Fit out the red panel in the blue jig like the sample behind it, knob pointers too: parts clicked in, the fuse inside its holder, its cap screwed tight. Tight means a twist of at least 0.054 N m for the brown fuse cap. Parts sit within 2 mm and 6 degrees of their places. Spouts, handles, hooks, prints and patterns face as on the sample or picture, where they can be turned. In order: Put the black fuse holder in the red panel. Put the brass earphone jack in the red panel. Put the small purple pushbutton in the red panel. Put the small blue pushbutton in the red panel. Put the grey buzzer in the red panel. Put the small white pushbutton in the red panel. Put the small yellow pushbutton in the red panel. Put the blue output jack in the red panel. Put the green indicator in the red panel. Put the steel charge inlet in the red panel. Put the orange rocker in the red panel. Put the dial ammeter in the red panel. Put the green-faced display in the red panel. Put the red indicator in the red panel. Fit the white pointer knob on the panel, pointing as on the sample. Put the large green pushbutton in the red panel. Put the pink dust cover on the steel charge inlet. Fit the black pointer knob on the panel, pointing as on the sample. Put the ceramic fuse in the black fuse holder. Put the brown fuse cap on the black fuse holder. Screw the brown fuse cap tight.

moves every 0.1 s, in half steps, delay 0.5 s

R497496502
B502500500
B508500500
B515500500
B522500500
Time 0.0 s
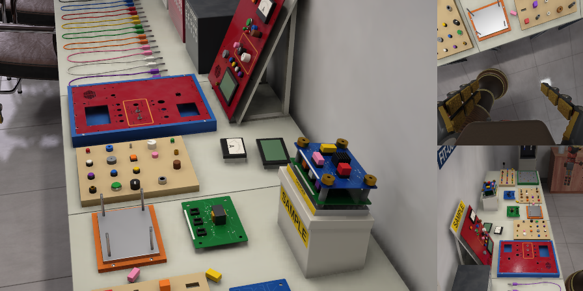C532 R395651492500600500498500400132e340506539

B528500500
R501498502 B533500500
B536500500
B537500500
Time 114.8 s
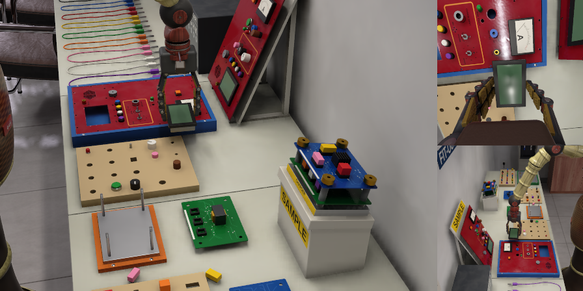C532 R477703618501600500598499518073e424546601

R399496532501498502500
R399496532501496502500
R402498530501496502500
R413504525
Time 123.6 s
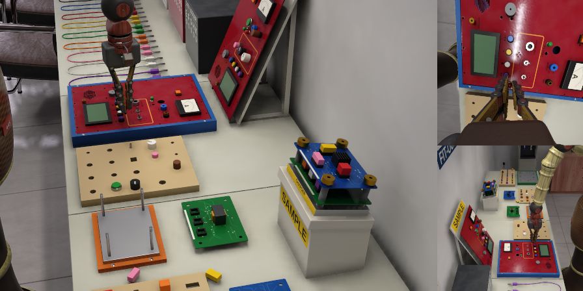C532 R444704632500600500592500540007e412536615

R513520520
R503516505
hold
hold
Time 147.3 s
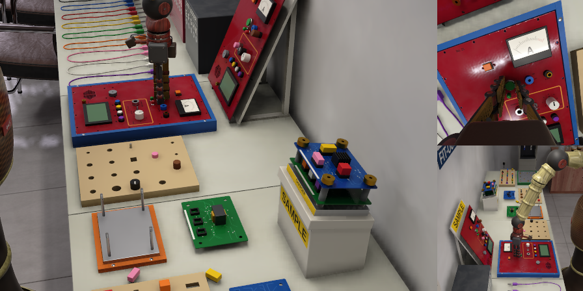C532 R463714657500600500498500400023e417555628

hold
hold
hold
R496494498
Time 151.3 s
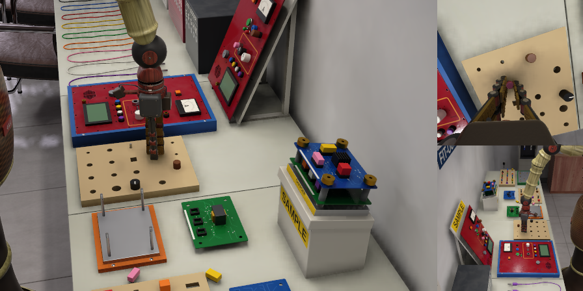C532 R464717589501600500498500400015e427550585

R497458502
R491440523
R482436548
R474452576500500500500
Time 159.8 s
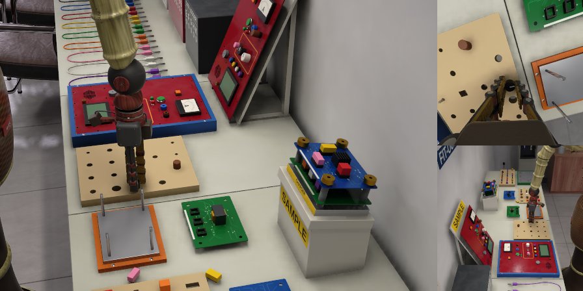C532 R455717555501600500497500400022e425548560

R496462508499494498500
R496450527500486500500
R492448546501474502500
R494458559500468500500
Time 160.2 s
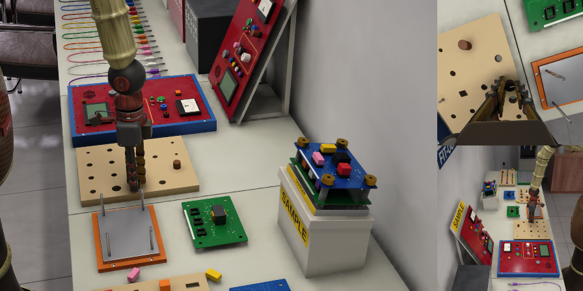C532 R455717555501600500497500400021e425548560

R493474565500464500500
R493488565501464502500
R493494565501464502500
R493496565500464500500
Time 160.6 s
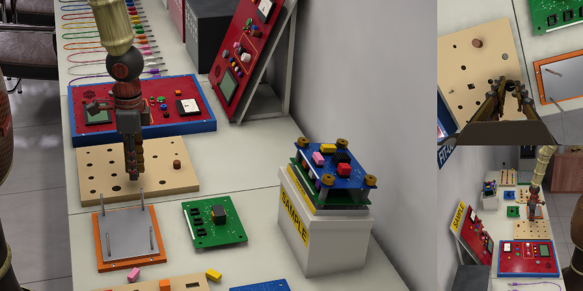C532 R455709559501600500506500400021e422542562

R492496563502464499500
R492496563503462501500
R492496563503462501500
R492496563500464500500
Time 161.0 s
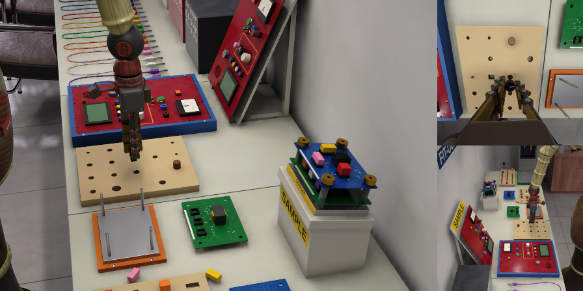C532 R454705574501600499532499405021e419537573

R492498563500464500500
R492498563502464499500
R492496563503464501500
R492496563503464501500
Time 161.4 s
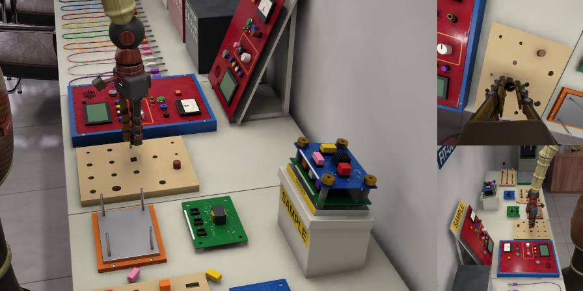C532 R452705590501600500560499420021e418537586

R492496563500464500500
R493496565500464500500
R493496565502464499500
R492498563503464501500
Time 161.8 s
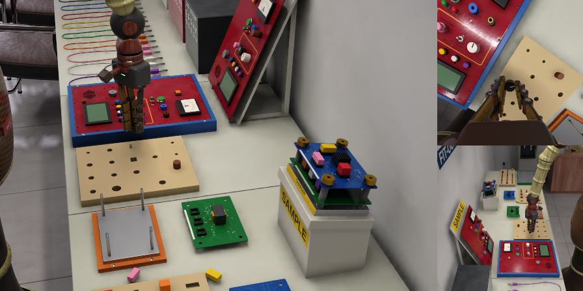C532 R451705605501600500580499440021e416537596

R494498562503462501500
R495498564500462500500
R492500563500464500500
R492502556502468499500
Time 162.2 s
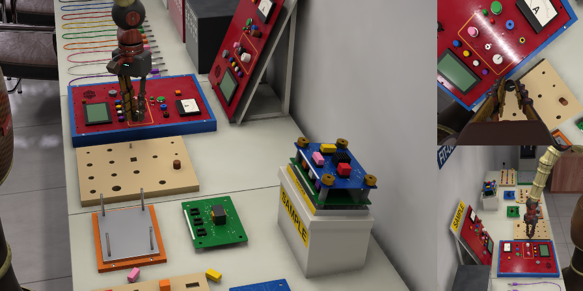C532 R449705619501600499593499464021e414538606

R492504546503474501500
R494508531503482501500
R498508518502488499500
R497504507
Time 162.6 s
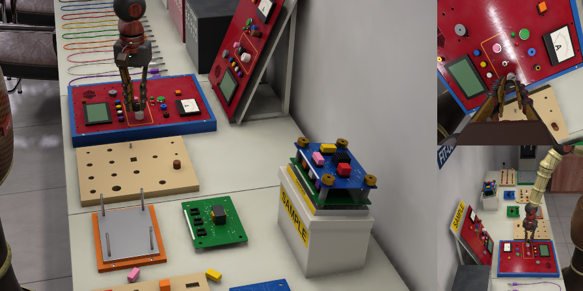C532 R448705634501600499600499492021e411540615

R497500499
hold
hold
R497500499500504500500
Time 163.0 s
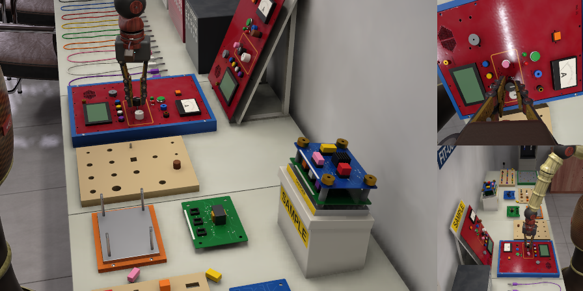C532 R447707642501600500600499506021e411542619

R498506501500506500500
R497510499500504500500
R499510498
R499510498
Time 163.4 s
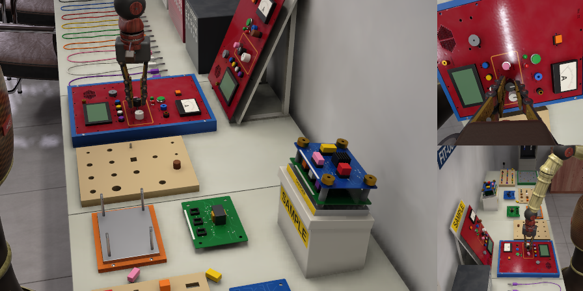C532 R447708642501600501600499507021e411542620

R499512498
hold
R496500498
hold
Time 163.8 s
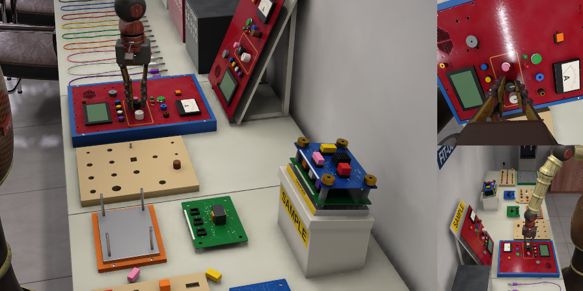C532 R447710643501600500600499504021e412545621

hold
hold
hold
R499504498
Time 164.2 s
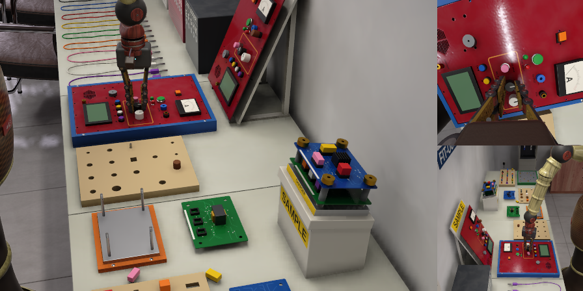C532 R447712643501600500600499504021e413546621

R499514498
R499522498
R499530498
R498530497
hold
R499518498
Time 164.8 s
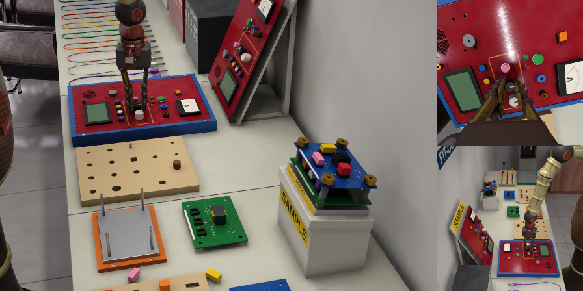C532 R447712643501600500600499504021e413546621

R497504499
R497498499
R497492499
hold
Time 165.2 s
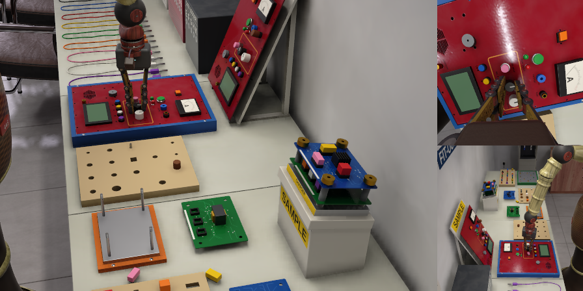C532 R447713642501600500600499504021e413548622

R497490499
hold
hold
R499490498501500502510
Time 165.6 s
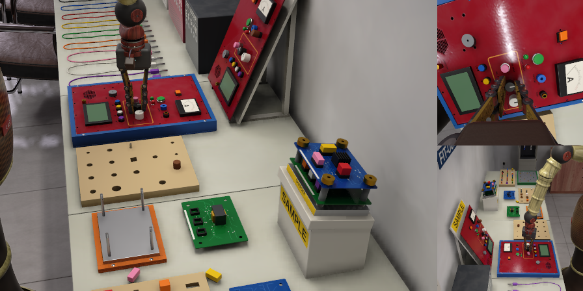C532 R447713642501600500600499504021e413547622

R499490498501500502507
hold
Re515500512
hold
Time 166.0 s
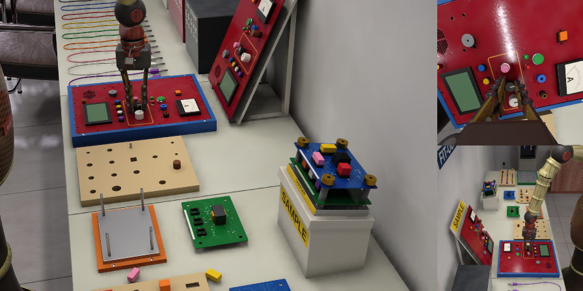C532 R447713642501600500600499504021e412547622

hold
R499490498
R496472498
R495462479500496500500
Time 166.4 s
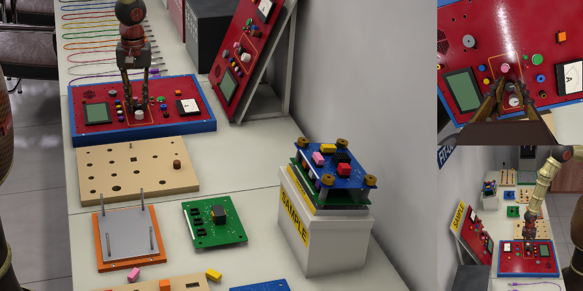C532 R447712643501600501600499504031e413546621

R496464445500488500500
R497478413500484500485
R498490397500480500500
R495496392500480500500
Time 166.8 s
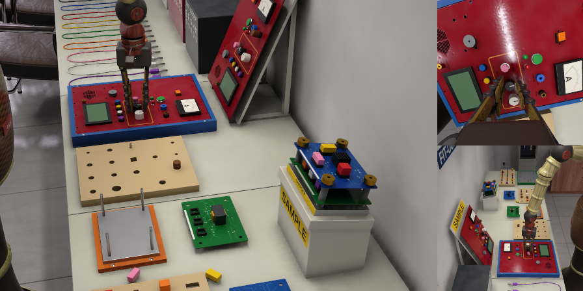C532 R447710642500600501600500504028e412544621

R494498395499480498500
R496504404497480499500
R494516420497482499500
R498524443497488499500
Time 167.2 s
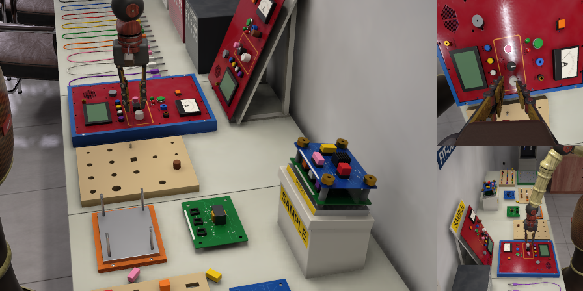C532 R447705629501600501599499513028e412539614

R497528471
R498520489
R498508497500500500500
hold
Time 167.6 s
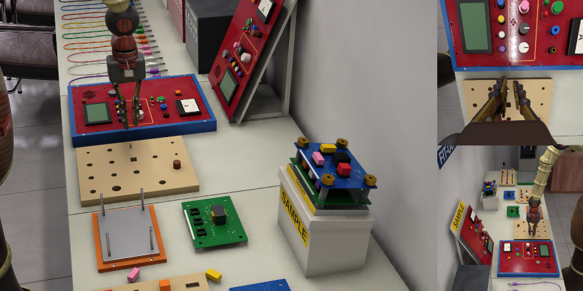C532 R447707605501600501595499530013e417538597

hold
hold
hold
R499514498
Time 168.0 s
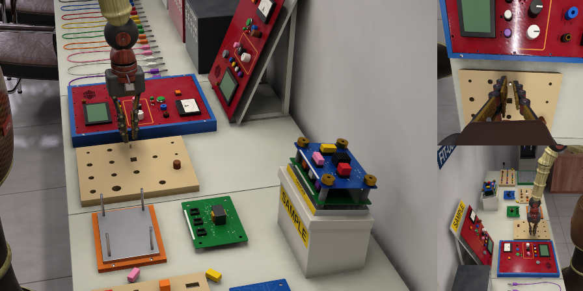C532 R447712602500600500595500532013e420542595

R497528499500500500487
R497528499
R500514500
R498504497
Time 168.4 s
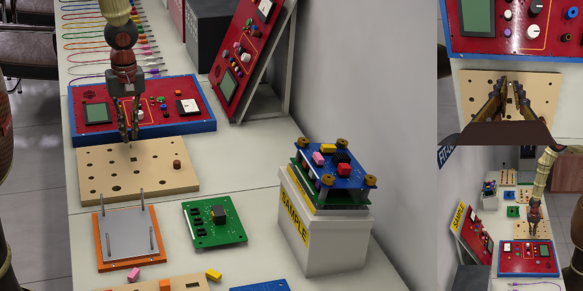C532 R447712601501600500595499532013e420542595

Re513502505
hold
hold
hold
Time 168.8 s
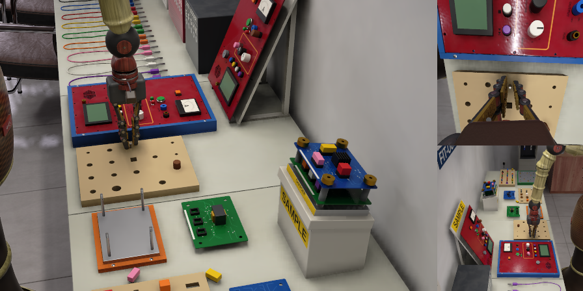C532 R447717602500600500595500532013e422546595

R497478499
R498458501
R507436514
R517428532
